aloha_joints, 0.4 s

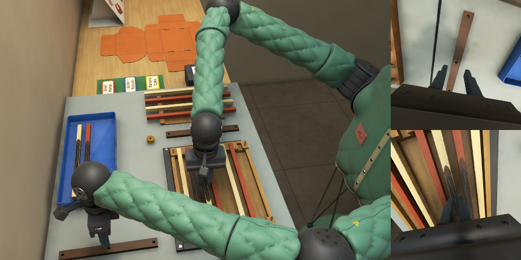R joints 117 24 -109 107 -69 76 -12, 690 32 48, 0 0 -100, 100 -3 0, 13. L joints 108 27 -106 66 -73 89 36, 980 188 76, 0 0 -100, -2 -100 0, 40. Torso joints 447. Camera 865 814 966, -14 -73 -67, -98 18 0
[1.882, 0.476, -1.852, 1.159, -1.271, 1.552, 0.627, 0.36, 2.046, 0.427, -1.907, 1.876, -1.203, 1.334, -0.206, 0.12, 0.447]

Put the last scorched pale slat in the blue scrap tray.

[1.881, 0.476, -1.852, 1.159, -1.271, 1.551, 0.627, 0.36, 2.081, 0.448, -1.875, 1.791, -1.149, 1.414, -0.299, 0.06, 0.449]
